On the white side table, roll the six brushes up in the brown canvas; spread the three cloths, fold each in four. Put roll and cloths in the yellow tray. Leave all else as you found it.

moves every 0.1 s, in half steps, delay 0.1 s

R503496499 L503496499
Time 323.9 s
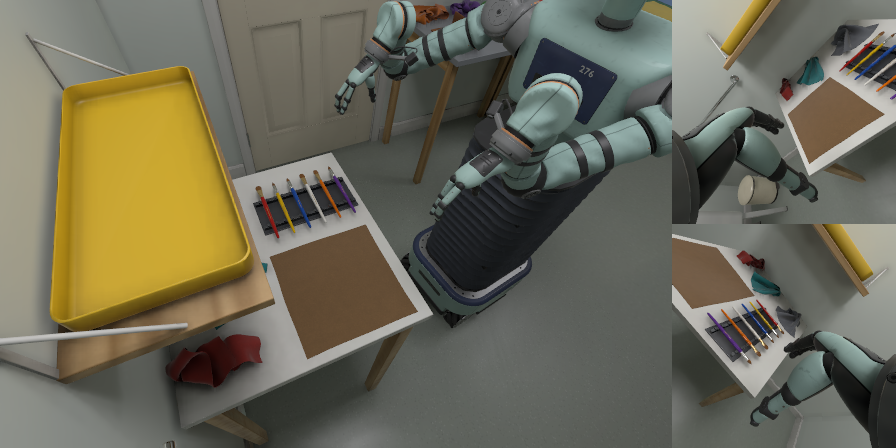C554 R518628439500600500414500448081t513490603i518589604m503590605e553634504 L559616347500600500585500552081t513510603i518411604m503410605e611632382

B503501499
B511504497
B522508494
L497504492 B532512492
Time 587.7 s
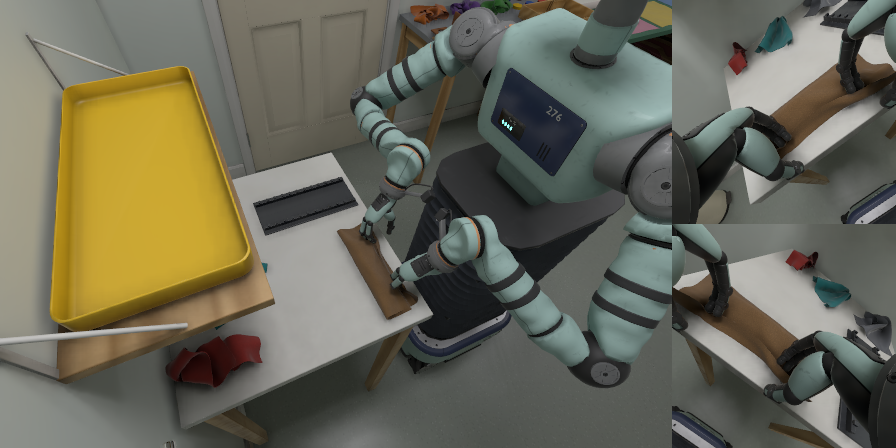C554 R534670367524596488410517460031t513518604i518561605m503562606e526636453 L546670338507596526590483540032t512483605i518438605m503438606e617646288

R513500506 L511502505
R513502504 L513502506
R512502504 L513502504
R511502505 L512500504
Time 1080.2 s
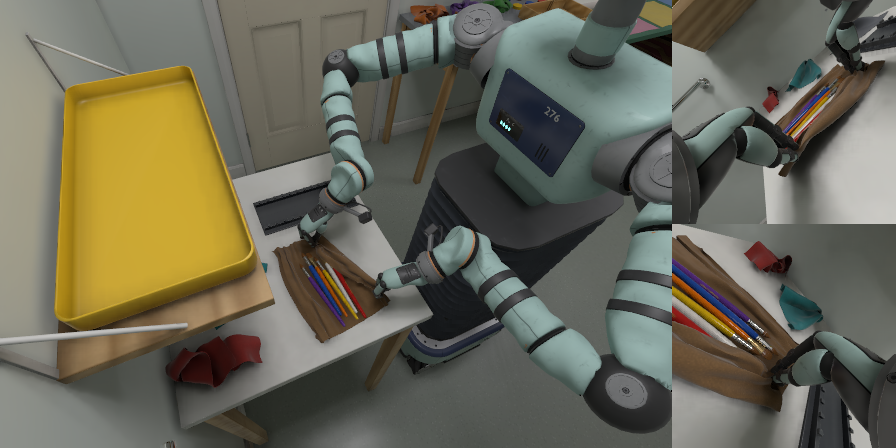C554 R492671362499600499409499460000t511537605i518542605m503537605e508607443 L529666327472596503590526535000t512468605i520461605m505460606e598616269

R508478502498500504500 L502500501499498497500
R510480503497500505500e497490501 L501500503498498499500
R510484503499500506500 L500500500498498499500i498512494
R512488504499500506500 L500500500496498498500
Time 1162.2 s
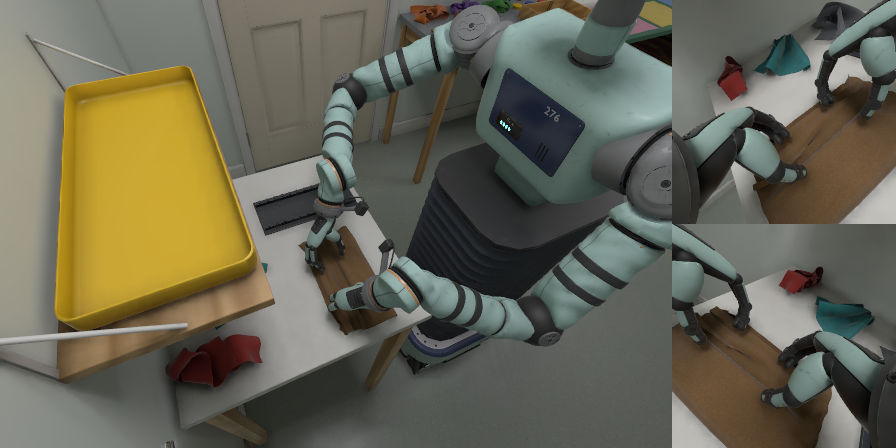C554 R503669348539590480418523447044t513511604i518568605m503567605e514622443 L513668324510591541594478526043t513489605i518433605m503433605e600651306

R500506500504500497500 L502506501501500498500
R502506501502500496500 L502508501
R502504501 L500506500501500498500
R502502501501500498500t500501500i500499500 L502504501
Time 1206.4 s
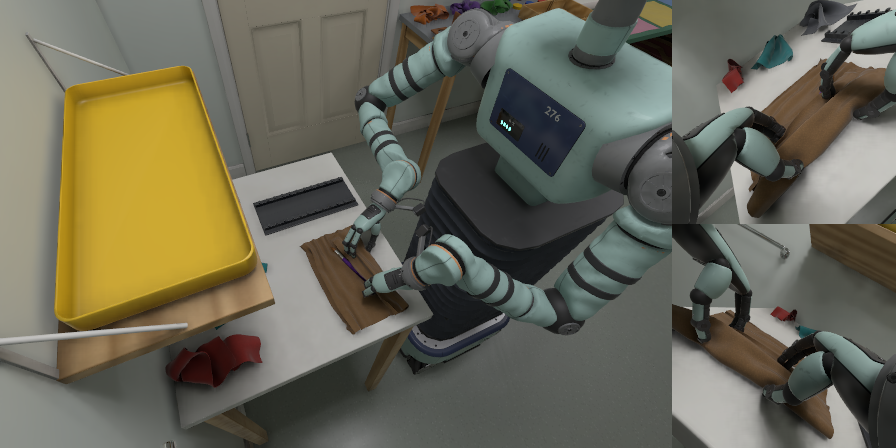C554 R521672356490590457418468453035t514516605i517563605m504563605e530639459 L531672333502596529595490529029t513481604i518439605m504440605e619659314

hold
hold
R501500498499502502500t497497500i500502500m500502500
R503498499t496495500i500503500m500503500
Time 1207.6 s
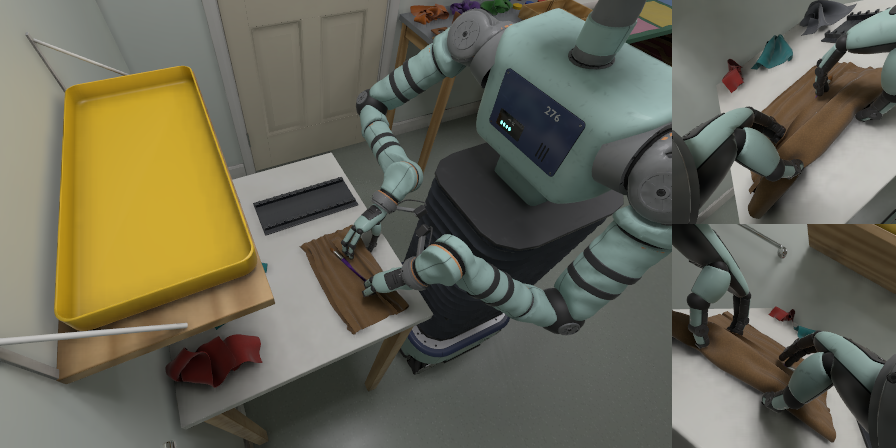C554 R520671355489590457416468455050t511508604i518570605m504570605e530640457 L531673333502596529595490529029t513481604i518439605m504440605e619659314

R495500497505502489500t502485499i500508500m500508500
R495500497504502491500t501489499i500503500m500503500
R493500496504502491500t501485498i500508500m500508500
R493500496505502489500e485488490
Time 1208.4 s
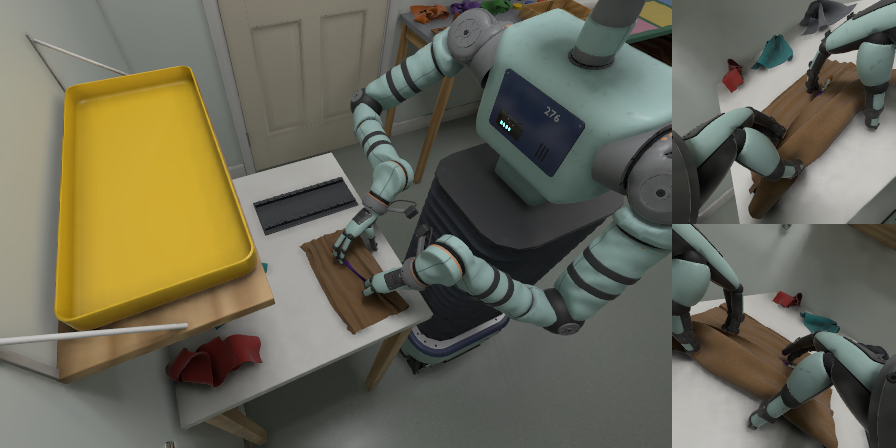C554 R518673353504594465412487455081t513487602i518582606m504582605e526637453 L531673333502596529595489529029t513481604i518439605m504440605e619659314

R498502499505500489500
R500502500504500491500t500504501i500498500m500499500
R502500501503500495500t500505501
Rt500502500m500498500
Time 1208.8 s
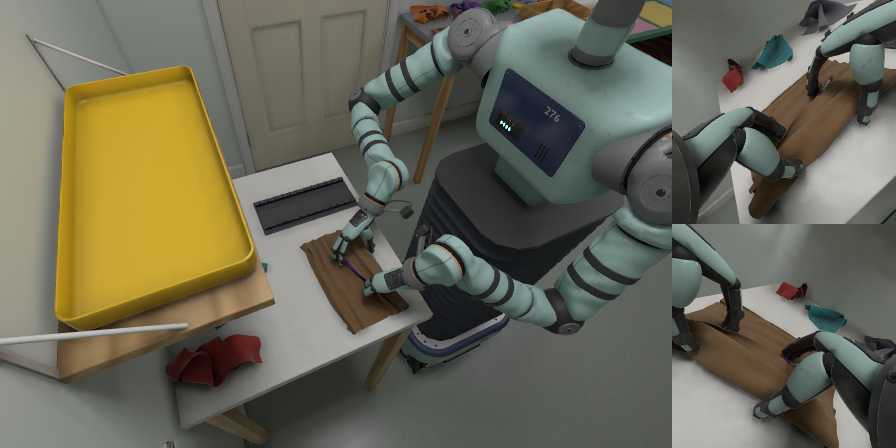C554 R518674353511594469411495455073t513496604i518582606m504582605e525636452 L531673333502596529595489529029t513481604i518439605m504440605e619659314

R504498502t500501500m500499500
Rt500505500i500497500m500497500
R504498500500498500500t500510501i500494501m500496500
R506498501t500507500i500496500
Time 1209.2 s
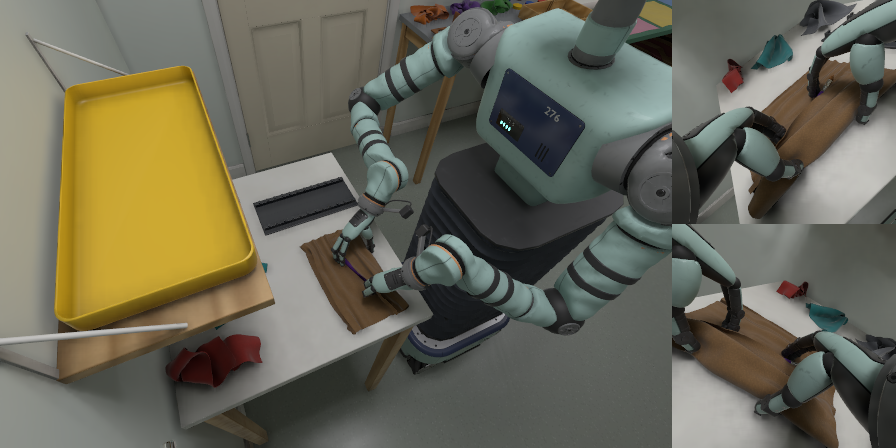C554 R518674354512594469411496455069t513499605i518580606m504582605e525636452 L531673333502596529595489529029t513481604i518439605m504440605e619659314

Rt500509500i500494500m500495500
R504498502499500502500t500508500i500495500m500495500
Rt500508500i500494500m500494500
R504500502t500508500i500494500m500494500
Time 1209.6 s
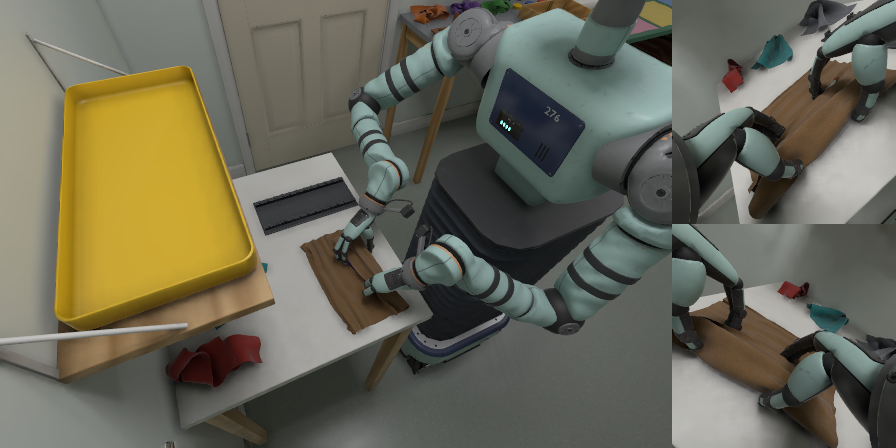C554 R519673354512594469411496454055t513507605i518573606m504576605e525636452 L531673333502596529595489529029t513481604i518439605m504440605e619659314

Rt500507499i500495499m500495500
R504500502t500508499i500495500m500495500
R504498500499498502500t500507498i500495499m500494499
R504498500t499504499m499494500 Li500501500
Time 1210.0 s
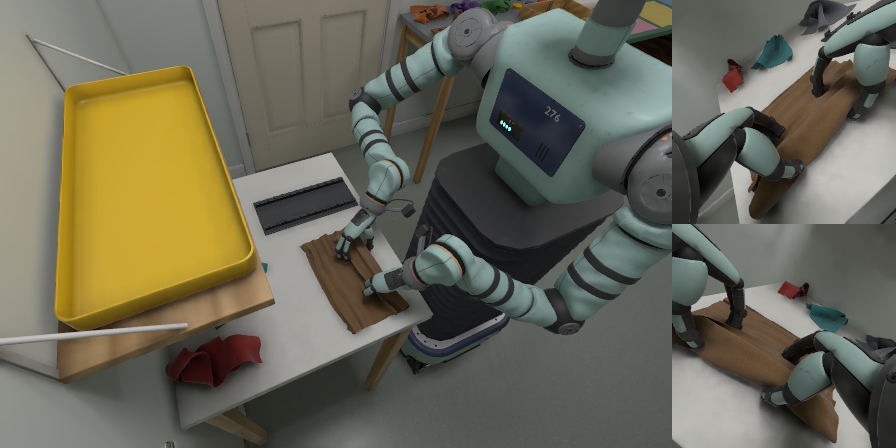C554 R519674354511594469411496454043t514514605i518567605m504571605e525636453 L531673333502596529595489529029t513481604i518439605m504440605e619659314

R504498502t499501500i500498500m499497500
R505498503t499498500i500501500m500499500
Rt500497500i500502500
R504498500500498500500 L502498501501500498500
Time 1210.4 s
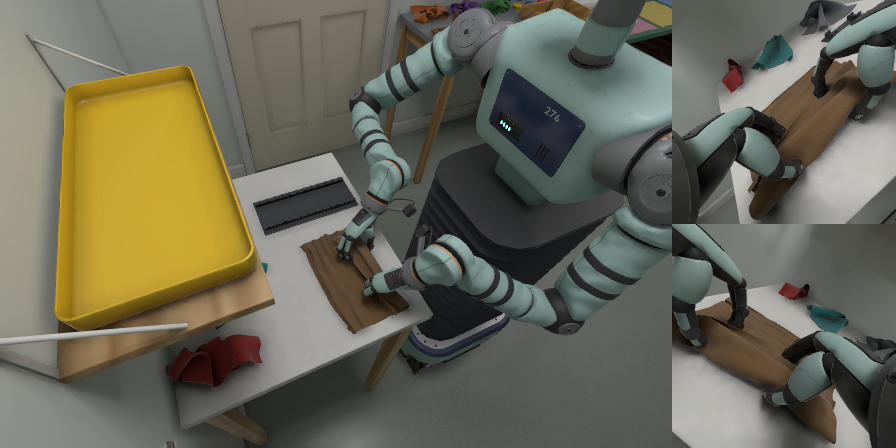C554 R520673354511594469412495453040t513514604i518566605m503568605e525636453 L531672333502596529595489529030t513482604i518440605m504440605e619659314

R503498499501498498500t500498500i500501500 L500498500t499500500
R500498500503500495500 L500498500502500496500t499501500i500499500m500499500
R500496500505500494500m500499501 L500498500503502495500i500498500m500498500e490494488
R500496500505500494500m499500501 L498498499e489492481
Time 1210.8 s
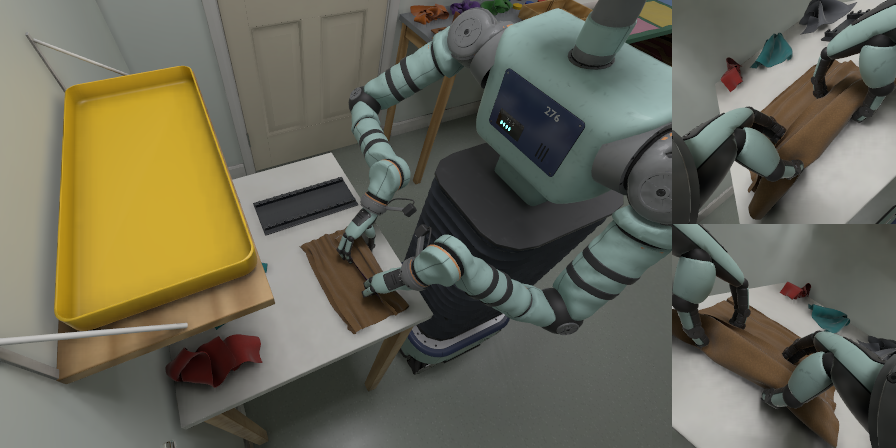C554 R520673354513594469412497453043t513511604i518567605m504567605e525636453 L531673333503595530595487529030t513482604i518440605m504440605e618659314

R500496500504500493500t500505500i500497500m499499500 L498496499502500496500i500499500e489494486
R500496500504500493500t500509500i500494500m500498500 L500496500503500495500e488496496
R500498500504500493500t501512498i500493499m500497499 L498496499503500495500i500501500
R500498500504498493500t501511498i500493499m500496499 L498496499502500496500i500501500
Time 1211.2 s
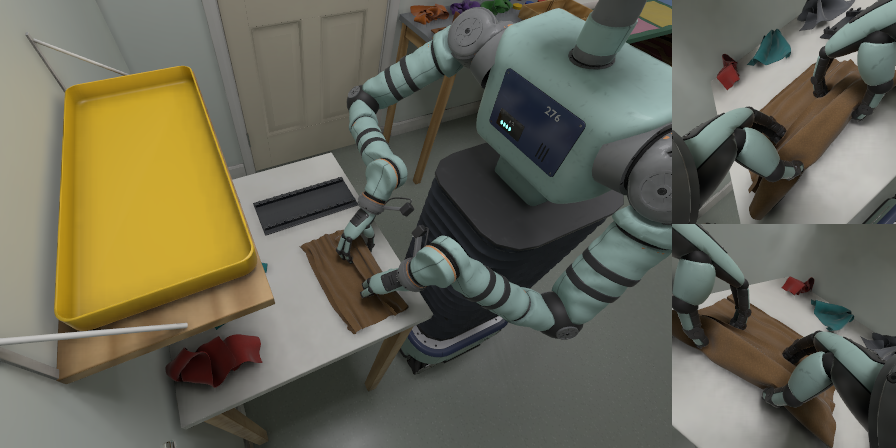C554 R520673354518595473412503453040t513514604i518565605m504567605e523634452 L530672333507595531594484528032t513483604i518438605m504438605e616658312

R500498500504498493500t500506499i500496500m500497500 L500496500502502496500m500501500
R498496499504500493500m500497500 L500496500503502495500m500499500
R498496499504500493500t500504500i500498500 L498496499t500496500i500503500m500501500
R500498500504500493500t500499500i500501500m500498500 L498496499502500496500t501493499i500505499m500501500
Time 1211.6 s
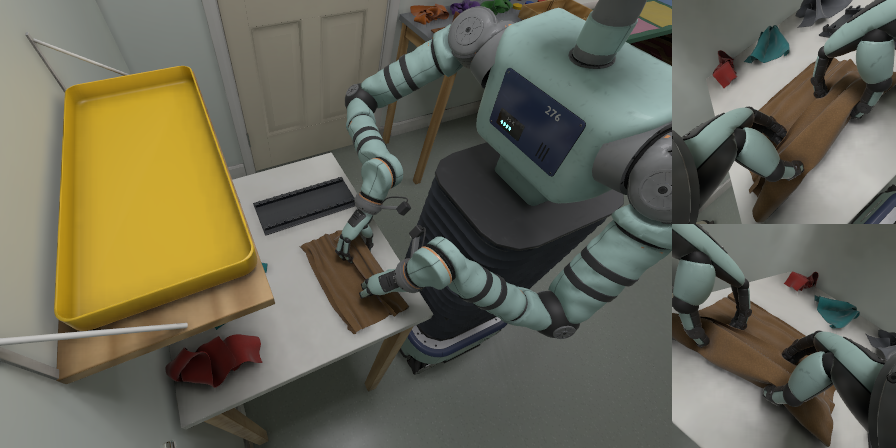C554 R520673354523594475413509452037t513516604i518564605m504567605e522632451 L530672333511594533594480527032t513483604i518439605m504438605e614657312

R500498500504500493500m500497500 L500498500503500495500t501492499i500505499m500502500
R501498498505500494500t500501500i500499500m499500500 L501498498501500494500t501492499i500505499m500503500
R501498498505500494500i500499500 L498496499500502496500t500497500i500502500
R502496501504500493500t500506500i500496500m500499500 L498496499502502496500
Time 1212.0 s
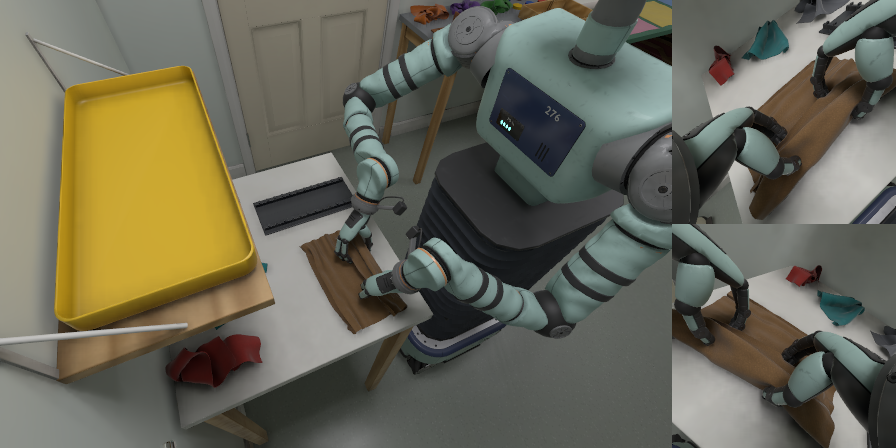C554 R519672354528594478413515452039t513514604i518564605m504566605e521631449 L530672332514593534593476527021t514475603i518444604m504440605e612657312

R500496500504500493500t500507499i500496499m500498500 L500496500502500496500t499502500i500499500e489494490
R500498500503500495500t500507499i500496499 L500496500502500496500t499505500i500497500m500499500e490492484
Rt500507499i500496499 Lt499507501i500496501
R502498501m500498500 Li500496501
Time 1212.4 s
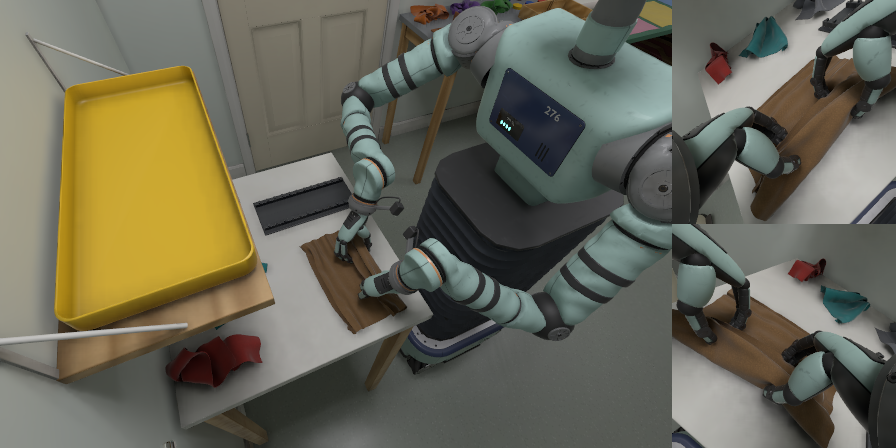C554 R519672354533593481414520453035t513516604i518562605m504565605e520630448 L529672332517592535593472526021t513476603i518443604m504441605e610656310

hold
Li500499500m500499500
hold
hold
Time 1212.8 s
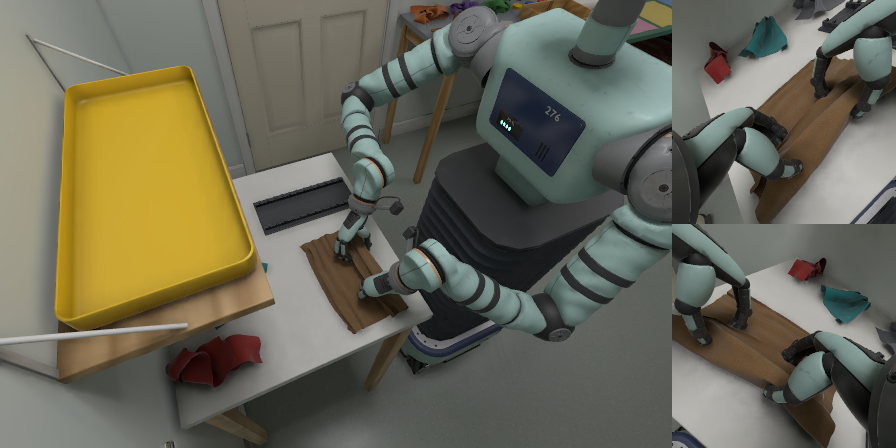C554 R519672354533592481414521453034t513516604i518561605m504565605e520630448 L529672332518592536593472526029t512481604i518440605m504440605e610656310

Lt500503500i500497500m500497500
Rt500505499 L502498501501498503500
L504498502501496507500t501506500i500495500m500494500
Ri499498500 L504496504500494509500t501502500i500498500m500498500
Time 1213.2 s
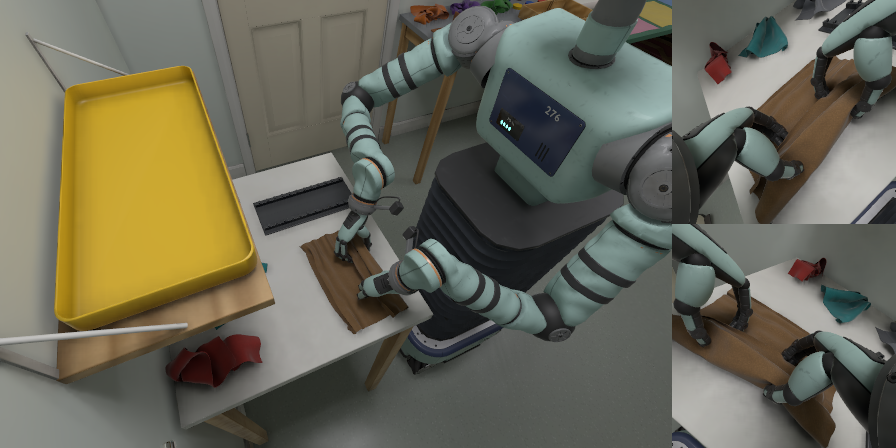C554 R519672354533592481414521453034t513516604i518561605m504565605e519630448 L529672332517592536593473526033t512483605i518438605m504438605e610656310

L504496504500494509500t500506500i500494500m500494500
L505496503499494511500t500502500i500498500m500498500
L505498503499496511500t500507500i500493500m500493500
Rt500504500 L504498504500496513500t500502500i500499500m500498500
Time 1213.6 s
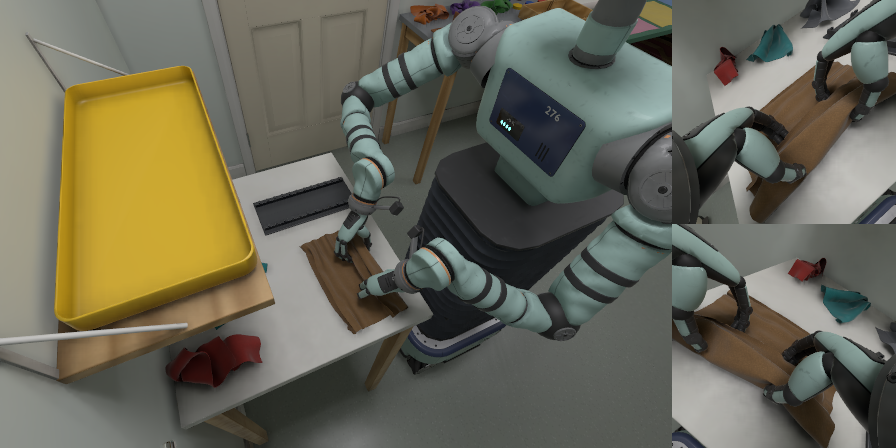C554 R519672354533592481414521453034t513516604i518562605m504565605e519630448 L530672333508593536593480530043t512488605i518433605m504433605e614657311

L504498504499496515500t500507500i500494500m500494500
L505498503497498514500t500502500i500498500m500498500
L506496501496498516500t500507500i500493500m500494500
Rt500503499i500499500 L505496503496500518500t500503500i500498500m500498500
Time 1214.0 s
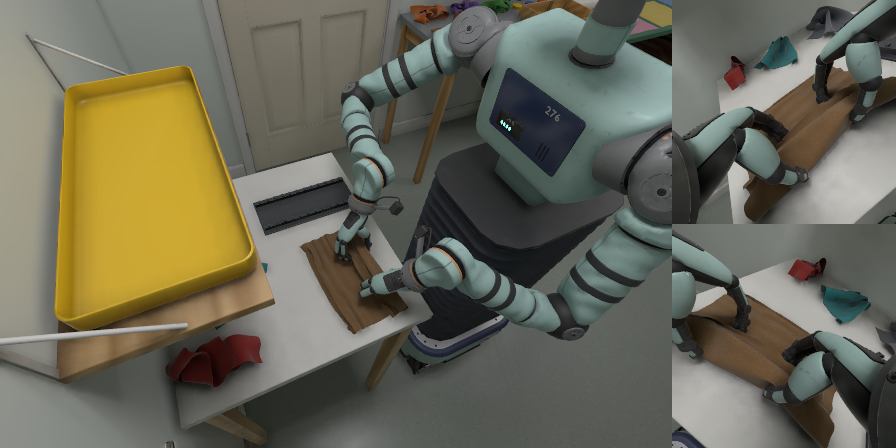C554 R519672354533592481414521453035t513516605i518561605m504565605e519630448 L530672333498594535594490533053t512493605i518428606m504428605e620659311

Rm500499500 L507494504492500521500t500505500i500495500m500495500
Rt500502500 L507494504491500522500
Rt500504500 L507496504492500525500t500504500i500496500m500496501
Rt500506500i500497500m500498500 L506494501491498527500t500503500
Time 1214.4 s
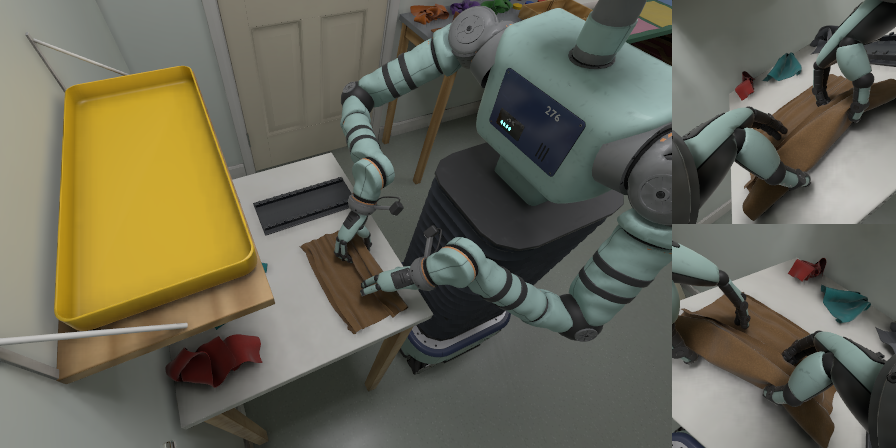C554 R519672354533592481414521453035t513516604i518562605m504565605e520630448 L531671334483594530594506533062t512498605i518423606m504423605e627659311

L506494501491498527500t500503500i500498500m500497500
Rt500505499i500498500 L505496503492500525500t500503500i500497500m500497500
Rt500504499 L505496503492500521500
L504496502494500517500t501500500i500499500m500500499
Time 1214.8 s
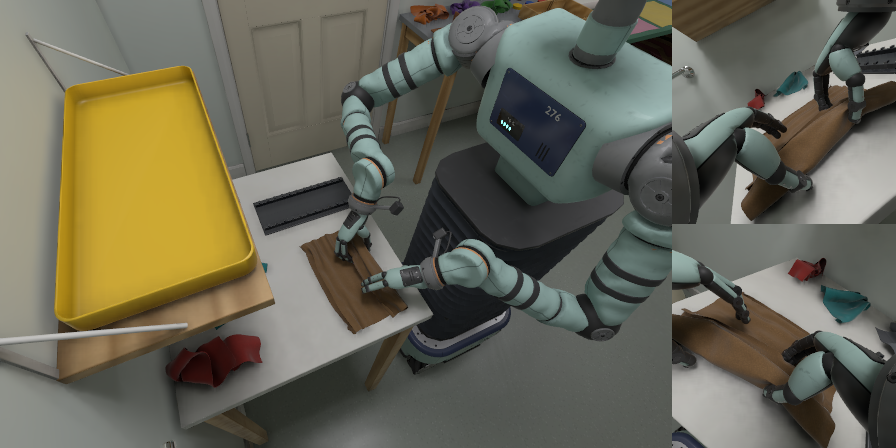C554 R519672354533593481414521453034t513516605i518561605m504565605e519630448 L531670334465591524591527533069t512501605i518420606m503420605e636659312

Rt500503500i500499500 L502498501495500515500t500494501i500504501m500502500
L502500501496500513500t500499500i500501500m500501500
Rt500502500m500499500 L502498501496502512500t500499500m500501500
L500498500496502512500t500496500i500501500m500502500
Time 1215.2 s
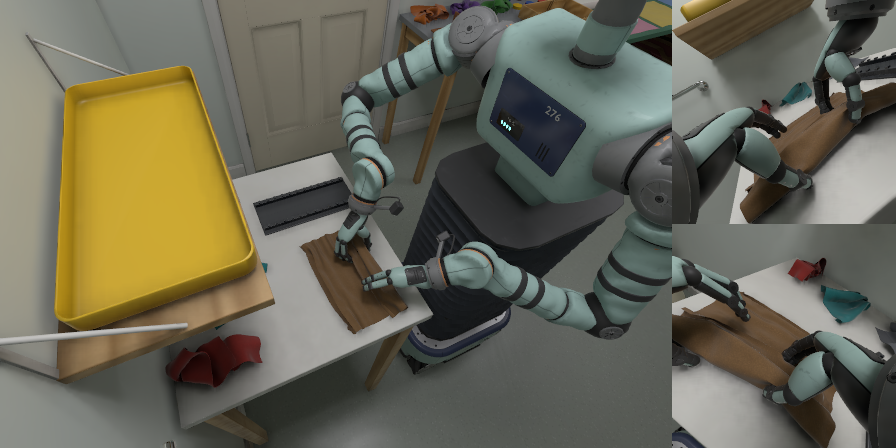C554 R519672354533593481414521453035t513516605i518561605m504565605e519630448 L531670334454587520587539531067t513499605i518421606m503420605e640659312

L498500499496502512500t500491501i500505501m500504500
L496502498497502510500t500494500i500504500m500503500
L496500498497502510500t499493500i500505500m500504500
L498500499497502510500t499498500i500502500m500502500
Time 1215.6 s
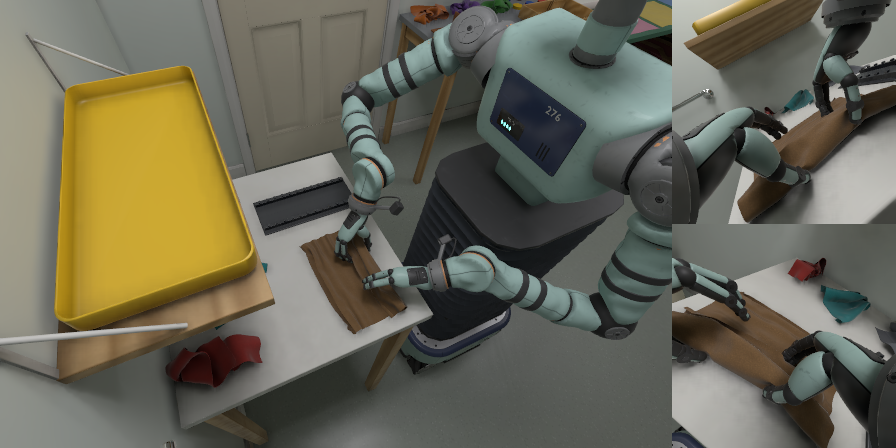C554 R519672354533593481414521453035t513515605i518561605m504565605e519630448 L530670334448583519584546529058t514494606i518424606m504423605e643659312

Ri500499500 L498500499498502508500t499494500i500505500m500504500
L497498496497502505500t499497500i500503500
L497498496497502505500t500495499i500504499m500504499
L498498499499502506500t500497499m500503500
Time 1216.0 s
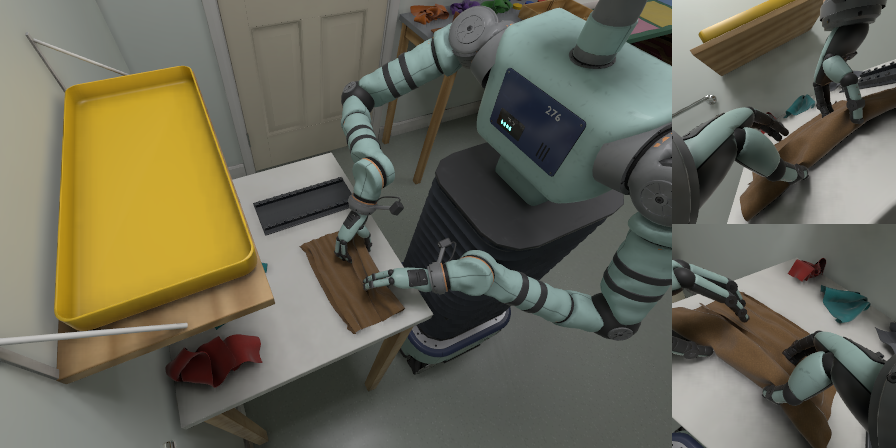C554 R519672354533593481414520453035t514515605i518562605m504565605e519630448 L530670333444581518582551526049t513490605i518429606m504427605e644659311

Lt500493499i500505499m500505500
L500498500499500502500t499501500i500500499m500500501
Lt499504500i500499500m500501500
Lt499506500i500498500
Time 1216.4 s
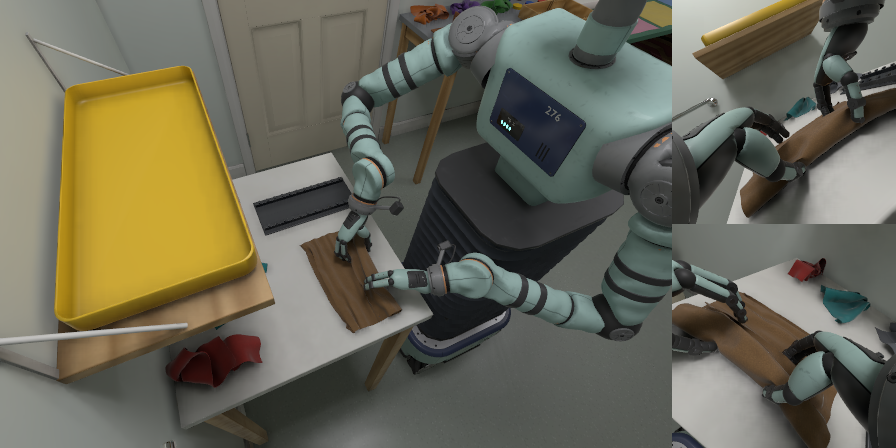C554 R519672354533593481414520453035t514515605i518562605m504564605e519630448 L529670333442579518580554525041t513485605i518433605m504431605e644658311

hold
hold
hold
hold
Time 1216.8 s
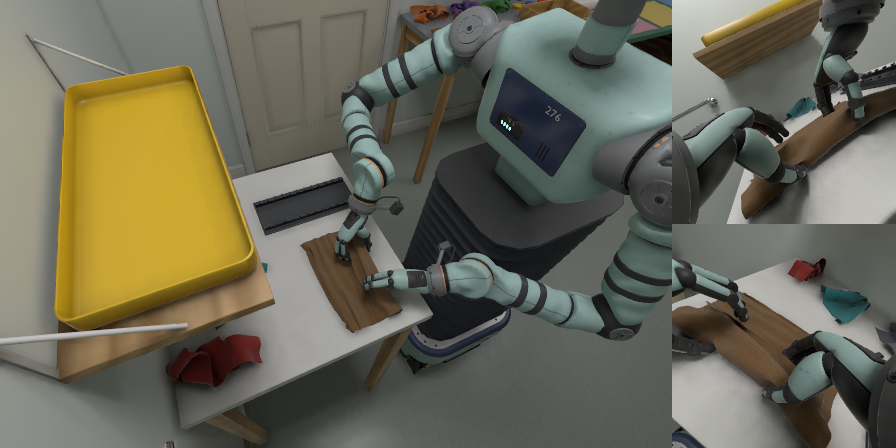C554 R519672354533593481414520453035t514515605i518562605m504564605e519630448 L529670333441579518580554525046t513489605i518431605m504431605e644658311

Lt500503500
hold
hold
Lt500503500
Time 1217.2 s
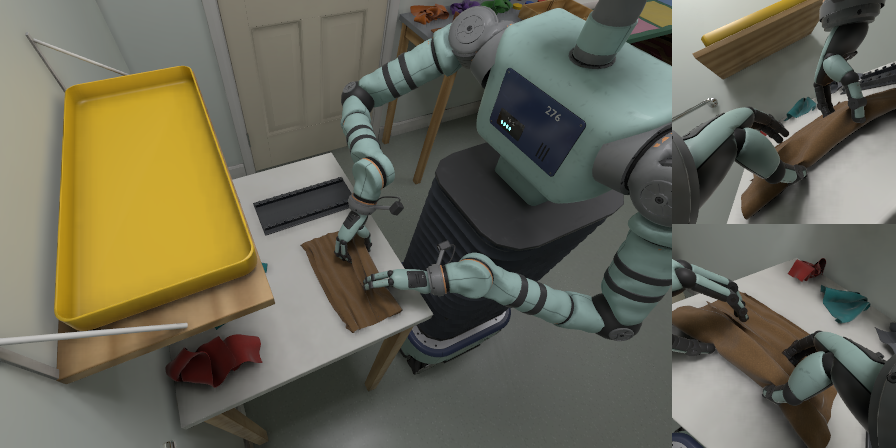C554 R519672354533593481414520453035t514515605i518562605m504564605e520630448 L529670333441579518580554525046t513489605i518431605m504431605e644658311

hold
Lt500504500
hold
hold
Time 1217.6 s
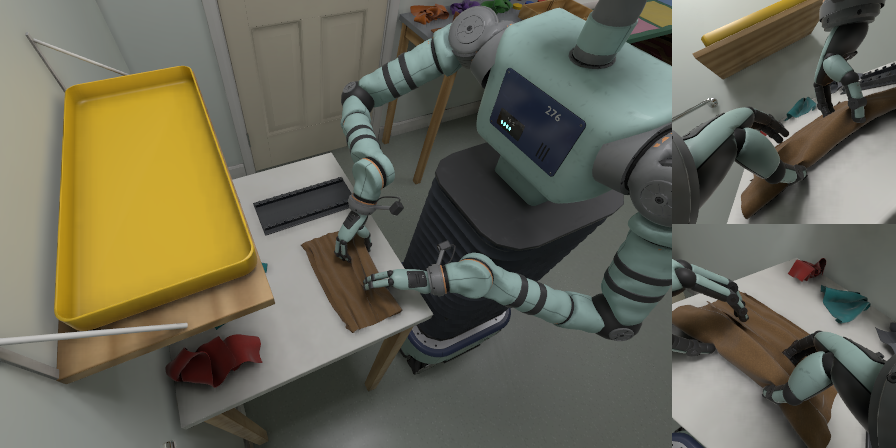C554 R519672354533593481414520453035t514515605i518562605m504564605e519630448 L529670333441579518580554525046t513489604i518431605m504431605e644658311

hold
hold
hold
Lt499504500
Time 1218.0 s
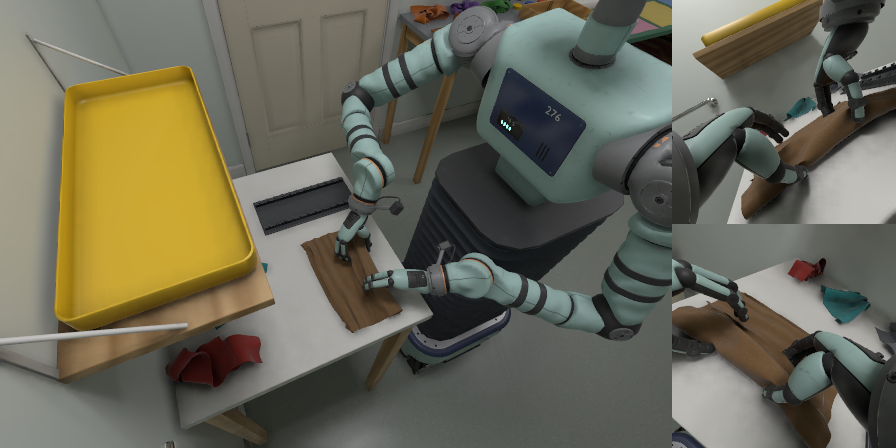C554 R519672354533593481414520453035t513515605i518561605m504564605e519630448 L529670333441579518580554525047t513490604i518431605m504431605e644658311

hold
Lt499505500
Rt499500500i500502500m500499500
hold
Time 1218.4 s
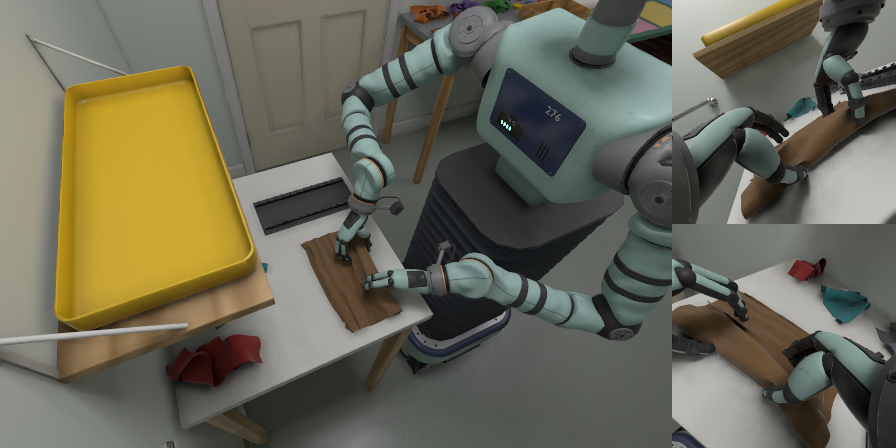C554 R519672354533593481414520453035t513515605i518561605m504564605e519630448 L529670333441579518580554525047t513490605i518431605m504431605e644658311

Ri499502500
Rm500498500
hold
hold
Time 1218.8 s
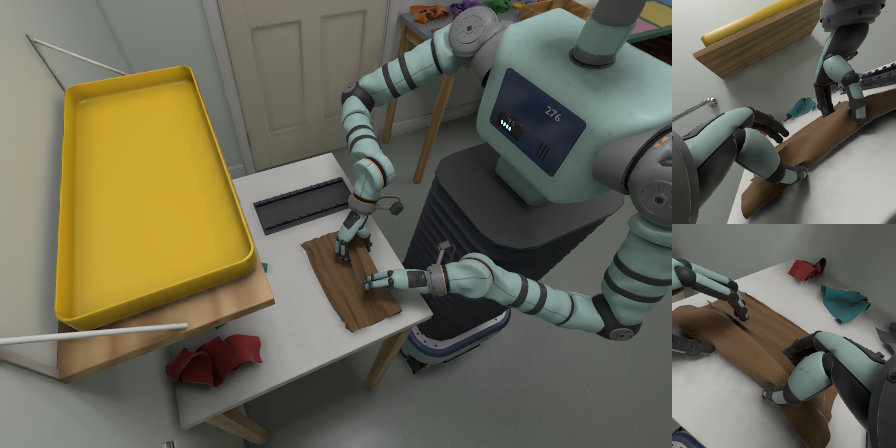C554 R519672354533593481414520453037t513515605i518564605m504564605e520630448 L529670333441579518580554525047t513490605i518431605m504431605e644658311

Rt499501499
Rt499502499
hold
Rt499502500
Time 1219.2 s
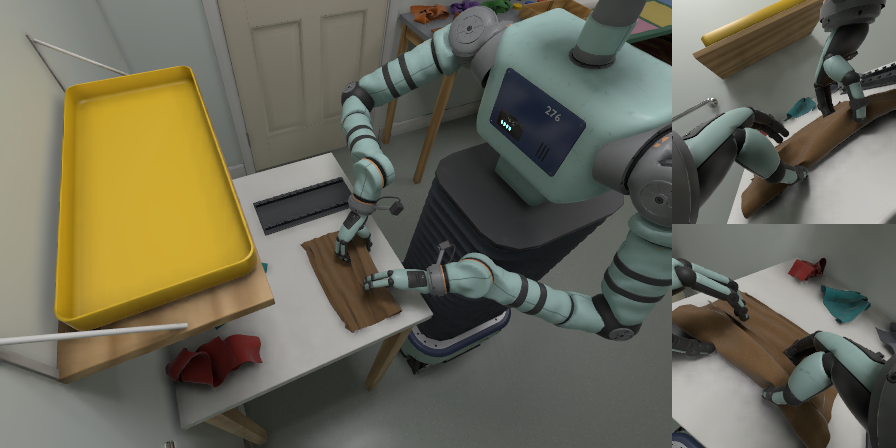C554 R519672354533593481414520453037t513514604i517564605m504563605e520630448 L529670333441579518580554525047t513490605i518431605m504431605e644658311

Ri501499500
hold
Lt499505499
Rt499503500
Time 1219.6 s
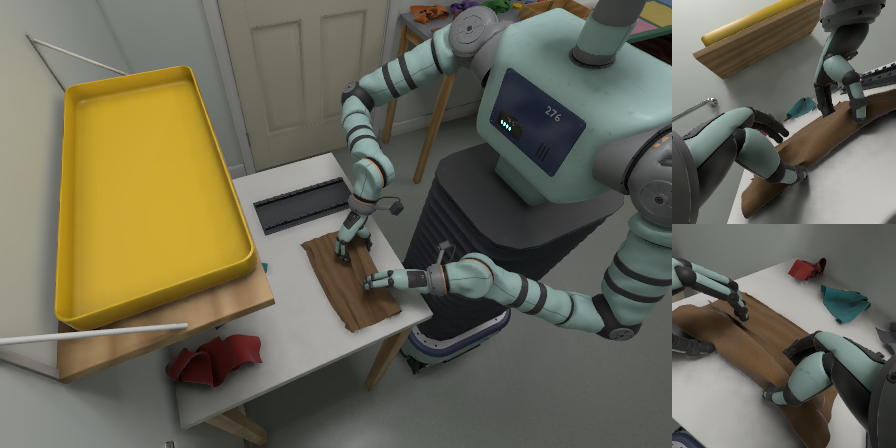C554 R519672354533593481414520453036t513515604i518564605m504563605e520630448 L529670333441579518580554525047t513490605i518431605m504431605e644658311

Ri500499500
Lt499505500
hold
hold
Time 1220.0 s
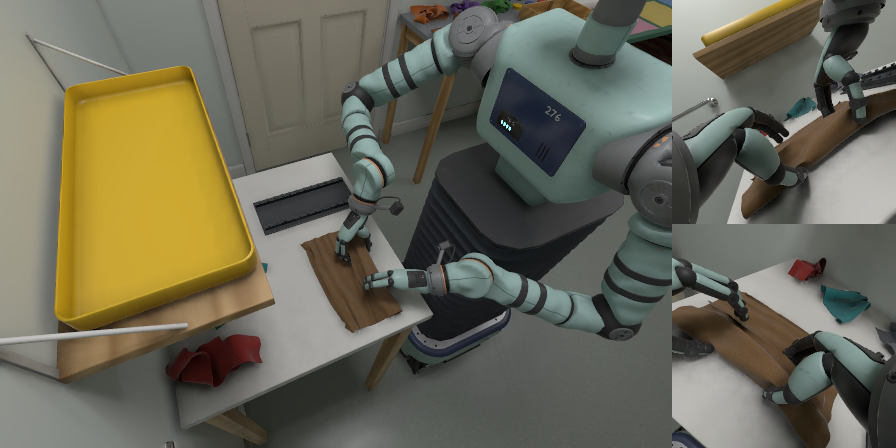C554 R519672354533593481414520453036t513515605i518564605m504564605e520630448 L529670333441579518580554525048t513491604i518431605m504431605e644658311

hold
L500500500503500495500t499502500i500501500
Ri499498500 L498500499504498488500t500500501
L500500500502498492500
Lt500500501
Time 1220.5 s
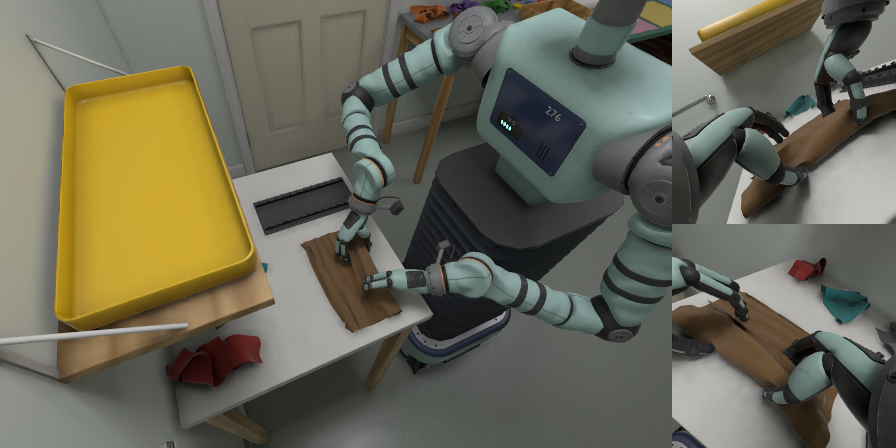C554 R519672354533593481414520453036t513515605i518564605m504564605e520630448 L529670333445581519583550526047t513491604i518431605m504431605e642658311

Rt499504499
R502498501 L502498501
Lt499501500
Rm499498499
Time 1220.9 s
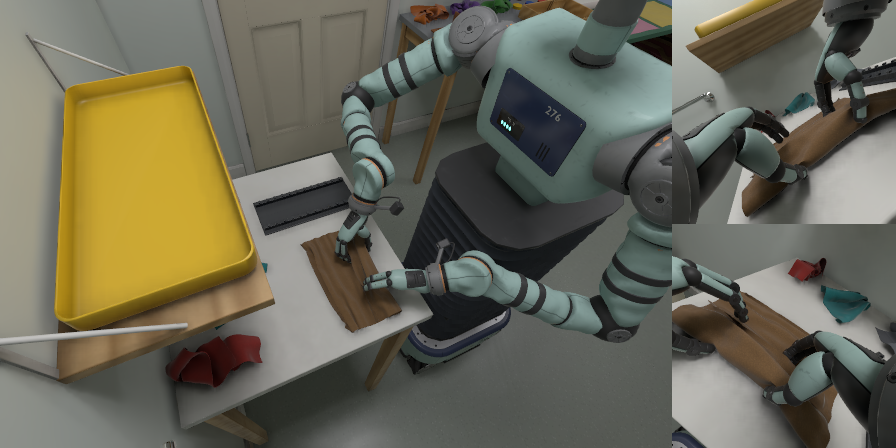C554 R519672354533593481414521453036t513515604i517563606m504563605e519630448 L529670333446582519583549527046t513489605i518431605m504431605e642659311

hold
L500498500
Rm500498500 L500498500501500498500
Ri501499499 L498498499504498493500
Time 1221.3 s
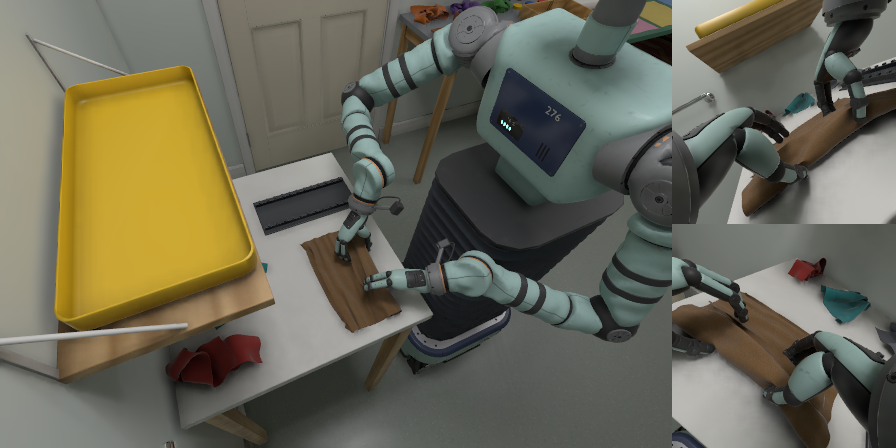C554 R519672354533593481414521453035t513515604i517563606m503563605e519630448 L529670333446582519583549527046t513490605i518431605m504431605e642659311

Rm501498500 L497500501504498488500m500501500
L497500501504498488500t500500499
Rt499504500 L500500500504498487500
Ri500499500 L500500500504498487500
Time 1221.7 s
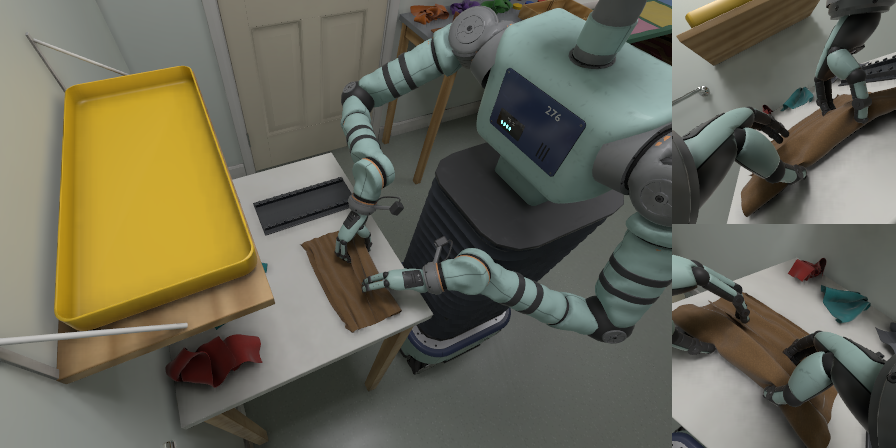C554 R519672354533593481414521453035t513515604i518563605m503563605e519630448 L528671333452585520586542529046t512489605i518431605m504431605e639659310

L497500501504498487500i500501500
L497500501504498487500t500499500
Ri500499501 L499500502504498487500m500501500
L500498500504498488500
